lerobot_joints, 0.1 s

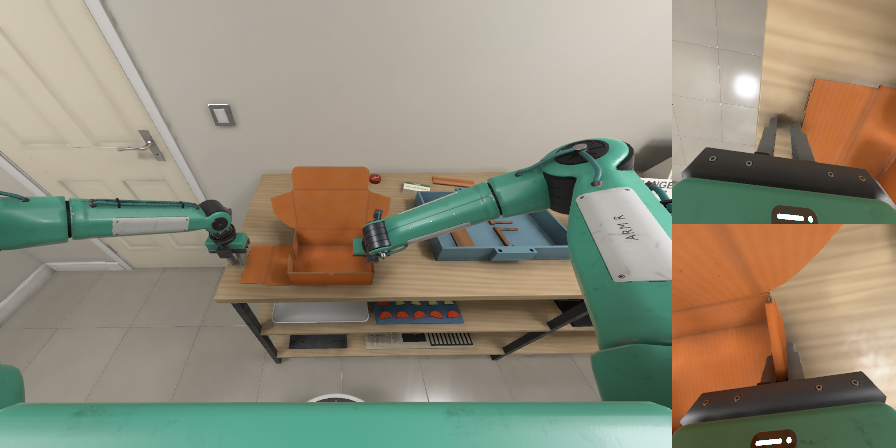R joints 96 25 -128 107 -128 56 -79, 589 -107 884, 44 -1 -90, 0 -100 0, 9. L joints 95 50 -125 98 88 -59 48, 566 328 872, 0 0 -100, 0 -100 0, 21. Torso joints 703. Base. Head 0 46. Camera 132 0 1496, 70 0 -72, 0 -100 0
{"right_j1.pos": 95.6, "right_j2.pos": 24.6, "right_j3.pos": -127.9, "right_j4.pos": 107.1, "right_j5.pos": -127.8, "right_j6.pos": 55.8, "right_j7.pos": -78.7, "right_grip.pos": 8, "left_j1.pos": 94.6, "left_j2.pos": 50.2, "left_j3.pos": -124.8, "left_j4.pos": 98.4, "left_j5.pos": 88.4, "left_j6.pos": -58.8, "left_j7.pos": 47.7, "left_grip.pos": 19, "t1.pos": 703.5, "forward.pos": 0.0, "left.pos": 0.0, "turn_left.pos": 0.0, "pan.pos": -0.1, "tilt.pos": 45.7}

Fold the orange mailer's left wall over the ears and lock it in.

{"right_j1.pos": 94.1, "right_j2.pos": 24.2, "right_j3.pos": -128.3, "right_j4.pos": 106.7, "right_j5.pos": -131.8, "right_j6.pos": 56.2, "right_j7.pos": -76.0, "right_grip.pos": 0, "left_j1.pos": 93.9, "left_j2.pos": 49.3, "left_j3.pos": -124.4, "left_j4.pos": 98.1, "left_j5.pos": 88.6, "left_j6.pos": -58.4, "left_j7.pos": 48.3, "left_grip.pos": 20, "t1.pos": 701.7, "forward.pos": 0.0, "left.pos": 0.0, "turn_left.pos": 0.0, "pan.pos": -0.1, "tilt.pos": 45.7}
